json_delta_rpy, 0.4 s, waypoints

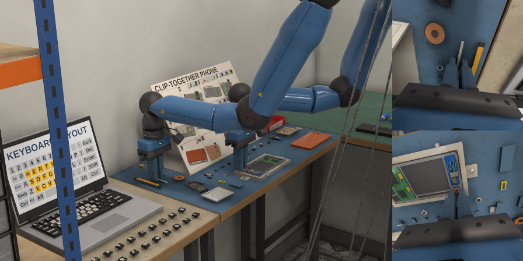R 383 96 25, 0 0 -100, 0 100 0, 8. L 553 297 20, 0 0 -100, 4 100 0, 12. Base. Camera -528 1428 706, 60 -73 -33, -78 -62 -3

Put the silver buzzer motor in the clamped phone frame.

{"right": {"position": {"x": -1.6, "y": 0.1, "z": -0.4}, "rotation": {"roll": -0.1, "pitch": -0.1, "yaw": 0.0}, "grip": 0.06}, "left": {"position": {"x": 0.1, "y": 0.0, "z": -0.2}}, "base": {"forward": -0.1, "left": -0.2, "turn_left": 0.0}}
